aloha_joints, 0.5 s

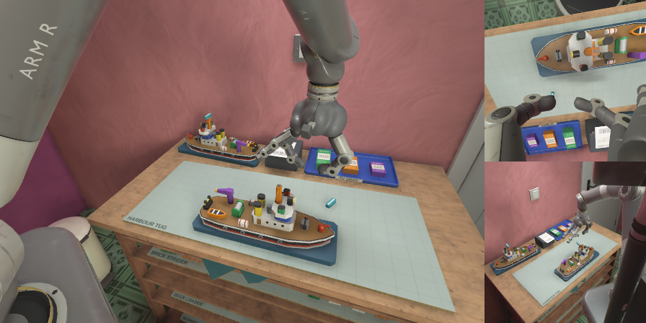R joints 27 35 34 94 -40 68 -110, 633 -16 171, -1 2 -100, -26 97 2, 30, tips 0 -28 158, 30 124 157, 0 25 160, -30 124 157. Torso joints 702. Base. Camera 191 -269 505, 56 64 -53, 73 -68 -5
[0.476, 0.610, 0.600, 1.646, -0.695, 1.193, -1.918, 0.20, 0.000, -0.028, 0.158, 0.030, 0.124, 0.157, 0.000, 0.025, 0.160, -0.030, 0.124, 0.157, 0.702, 0.000, 0.000, 0.000]

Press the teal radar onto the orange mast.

[0.351, 0.865, 0.479, 1.358, -0.750, 1.195, -1.745, 0.19, 0.000, -0.027, 0.158, 0.030, 0.124, 0.158, 0.000, 0.025, 0.160, -0.030, 0.125, 0.157, 0.702, 0.000, 0.000, 0.000]
